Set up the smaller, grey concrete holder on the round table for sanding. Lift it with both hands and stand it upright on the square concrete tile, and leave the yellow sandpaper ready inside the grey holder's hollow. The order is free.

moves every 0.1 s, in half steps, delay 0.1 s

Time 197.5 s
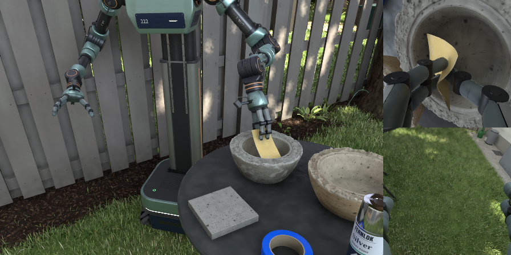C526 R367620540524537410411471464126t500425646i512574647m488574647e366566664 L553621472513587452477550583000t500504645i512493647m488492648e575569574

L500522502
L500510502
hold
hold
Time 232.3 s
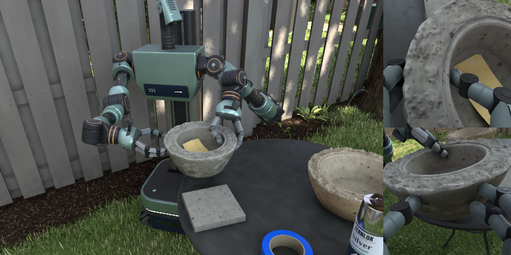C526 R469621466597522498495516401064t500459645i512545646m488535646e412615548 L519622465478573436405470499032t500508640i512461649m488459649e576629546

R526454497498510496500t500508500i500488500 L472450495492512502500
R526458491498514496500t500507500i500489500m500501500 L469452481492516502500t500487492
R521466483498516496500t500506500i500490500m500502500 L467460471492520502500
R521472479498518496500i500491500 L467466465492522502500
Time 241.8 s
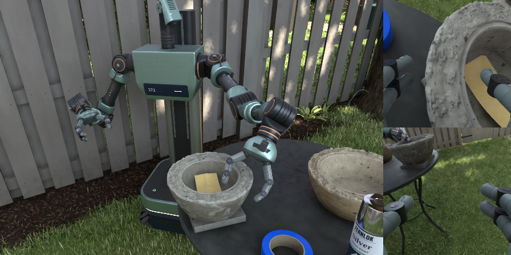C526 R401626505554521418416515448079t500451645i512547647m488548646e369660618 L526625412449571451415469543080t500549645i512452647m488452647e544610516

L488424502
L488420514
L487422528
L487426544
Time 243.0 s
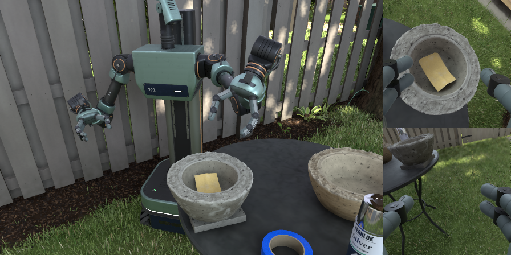C526 R400626505554521418416515448079t500451645i512547647m488548646e369660618 L519588432449571450415469543080t500549645i512452647m488452646e545605515

hold
hold
hold
hold
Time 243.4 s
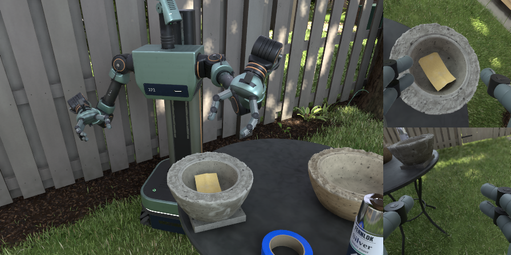C526 R401626505554521418416515448079t500451645i512547647m488548646e369660618 L519588432449571451415469543080t500549645i512452647m488452646e545605515

hold
hold
hold
hold
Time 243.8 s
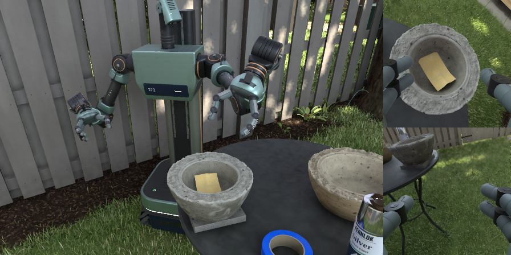C526 R401626505554521418416515448079t500451645i512547647m488548646e369660618 L519588432449571451415469543080t500549645i512452647m488452646e545605515

done
